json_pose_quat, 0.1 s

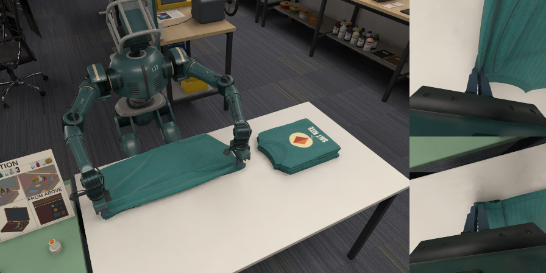R 620 -358 37, 0 0 -100, -100 -1 0, 4. L 620 279 36, 0 0 -100, -100 0 0, 4. Base. Camera 1449 -280 1084, -68 31 -66, 42 91 -1
{"right": {"position": [0.620, -0.358, 0.037], "rotation": [0.001, -0.710, 0.705, -0.001], "gripper": 0.004}, "left": {"position": [0.620, 0.279, 0.036], "rotation": [0.001, -0.707, 0.707, 0.002], "gripper": 0.004}, "base": [0.000, 0.000, 0.000]}

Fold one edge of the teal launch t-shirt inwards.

{"right": {"position": [0.622, -0.358, 0.035], "rotation": [-0.001, -0.710, 0.705, 0.000], "gripper": 0.005}, "left": {"position": [0.621, 0.279, 0.035], "rotation": [0.000, -0.707, 0.707, 0.003], "gripper": 0.006}, "base": [0.030, 0.000, 0.000]}
